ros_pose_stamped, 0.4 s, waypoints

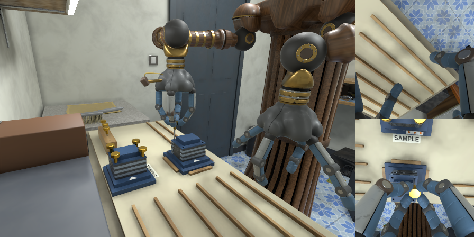R 664 85 168, -1 -1 -100, -62 -79 1, 19, tips 0 -19 179, 19 0 179, 0 20 179, -20 0 178. L 531 409 115, 0 0 -100, -100 -6 0, 88, tips 0 54 179, 146 0 158, 0 -54 179, -146 0 157. Camera 951 688 391, -42 -85 -31, -90 44 2
right_pose: {position: {x: 0.6640, y: 0.0845, z: 0.1682}, orientation: {x: 0.945, y: -0.326, z: 0.000, w: 0.008}}
right_gripper: {position: 0.0193}
right_thumb: {thumb_x: 0.0000, thumb_y: -0.0185, thumb_z: 0.1786}
right_index: {index_x: 0.0186, index_y: 0.0000, index_z: 0.1790}
right_middle: {middle_x: -0.0005, middle_y: 0.0204, middle_z: 0.1785}
right_ring: {ring_x: -0.0202, ring_y: 0.0003, ring_z: 0.1784}
left_pose: {position: {x: 0.5306, y: 0.4087, z: 0.1147}, orientation: {x: 0.727, y: -0.686, z: 0.002, w: 0.001}}
left_gripper: {position: 0.0883}
left_thumb: {thumb_x: 0.0000, thumb_y: 0.0539, thumb_z: 0.1786}
left_index: {index_x: 0.1459, index_y: 0.0001, index_z: 0.1575}
left_middle: {middle_x: 0.0002, middle_y: -0.0540, middle_z: 0.1786}
left_ring: {ring_x: -0.1457, ring_y: 0.0001, ring_z: 0.1572}

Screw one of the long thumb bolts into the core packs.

right_pose: {position: {x: 0.6638, y: 0.0844, z: 0.1401}, orientation: {x: 0.945, y: -0.326, z: 0.000, w: 0.008}}
right_gripper: {position: 0.0043}
right_thumb: {thumb_x: -0.0010, thumb_y: -0.0085, thumb_z: 0.1731}
right_index: {index_x: 0.0031, index_y: -0.0010, index_z: 0.1705}
right_middle: {middle_x: -0.0005, middle_y: 0.0049, middle_z: 0.1700}
right_ring: {ring_x: -0.0047, ring_y: 0.0012, ring_z: 0.1700}
left_pose: {position: {x: 0.5307, y: 0.4087, z: 0.1147}, orientation: {x: 0.727, y: -0.686, z: 0.002, w: 0.001}}
left_gripper: {position: 0.0881}
left_thumb: {thumb_x: 0.0000, thumb_y: 0.0546, thumb_z: 0.1786}
left_index: {index_x: 0.1464, index_y: 0.0001, index_z: 0.1571}
left_middle: {middle_x: 0.0002, middle_y: -0.0536, middle_z: 0.1788}
left_ring: {ring_x: -0.1455, ring_y: 0.0001, ring_z: 0.1579}
